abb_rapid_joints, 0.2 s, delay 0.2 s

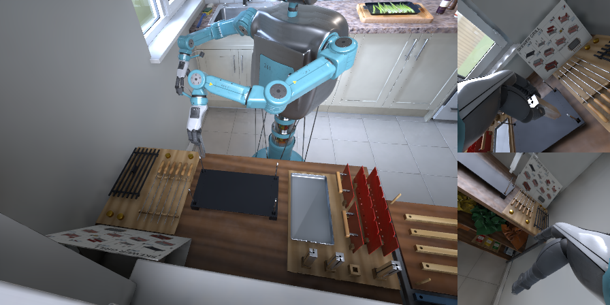R joints -21 66 27 121 75 -63 -8, 386 -403 217, 0 0 -100, 90 43 0, 96, tips 15 -12 123, 21 106 124, 4 106 125. L joints 82 -4 -69 61 30 -106 90, 597 27 284, -1 1 -100, -77 -64 0, 19, tips 16 -29 124, 24 -63 125, 6 -63 125. Torso joints 349. Base. Camera 869 610 921, -37 -53 -76, -76 65 -8
T_ROB_R: MoveAbsJ [-20.9,65.8,26.7,120.8,75.0,-62.8,-7.7], vmax, fine, tool0;
T_ROB_R: g_MoveTo 96.0;
T_ROB_R: Set_thumb [15.1,-12.0,123.1];
T_ROB_R: Set_index [21.2,105.7,124.2];
T_ROB_R: Set_middle [4.1,106.3,125.3];
T_ROB_L: MoveAbsJ [82.4,-3.6,-68.9,61.1,29.6,-105.9,90.2], vmax, fine, tool0;
T_ROB_L: g_MoveTo 18.7;
T_ROB_L: Set_thumb [15.9,-29.4,124.3];
T_ROB_L: Set_index [23.9,-63.2,125.4];
T_ROB_L: Set_middle [6.1,-63.1,125.1];
Set_torso [349.4];
Set_base [0.0,0.0,0.0];

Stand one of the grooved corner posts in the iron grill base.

T_ROB_R: MoveAbsJ [-20.9,65.8,26.7,120.8,75.1,-62.8,-7.8], vmax, fine, tool0;
T_ROB_R: Set_thumb [15.0,-12.0,123.1];
T_ROB_R: Set_index [21.2,105.6,124.3];
T_ROB_R: Set_middle [4.0,106.3,125.3];
T_ROB_L: MoveAbsJ [86.2,-7.9,-74.0,53.6,34.8,-101.9,92.0], vmax, fine, tool0;
T_ROB_L: g_MoveTo 3.7;
T_ROB_L: Set_thumb [17.2,-46.6,119.2];
T_ROB_L: Set_index [22.2,-54.6,122.5];
T_ROB_L: Set_middle [5.7,-54.4,121.4];
Set_base [0.1,-0.1,0.0];
